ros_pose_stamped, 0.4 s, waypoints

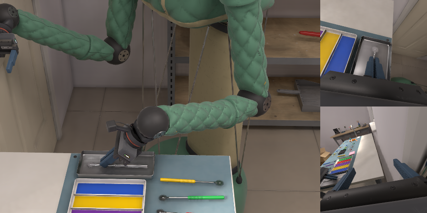R 732 -70 1028, 61 73 -30, 76 -65 -2, 110. L 571 289 824, 53 -43 -73, -63 -78 0, 4. Camera 1073 1250 1859, -47 -64 -61, -80 60 -1
right_pose: {position: {x: 0.7320, y: -0.0699, z: 1.0275}, orientation: {x: -0.734, y: -0.333, z: -0.534, w: 0.255}}
right_gripper: {position: 0.1100}
left_pose: {position: {x: 0.5711, y: 0.2892, z: 0.8245}, orientation: {x: 0.877, y: -0.310, z: 0.346, w: 0.123}}
left_gripper: {position: 0.0036}

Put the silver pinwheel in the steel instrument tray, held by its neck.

right_pose: {position: {x: 0.7328, y: -0.0697, z: 1.0269}, orientation: {x: -0.734, y: -0.333, z: -0.534, w: 0.255}}
left_pose: {position: {x: 0.5710, y: 0.2891, z: 0.8246}, orientation: {x: 0.877, y: -0.310, z: 0.347, w: 0.121}}
left_gripper: {position: 0.0276}
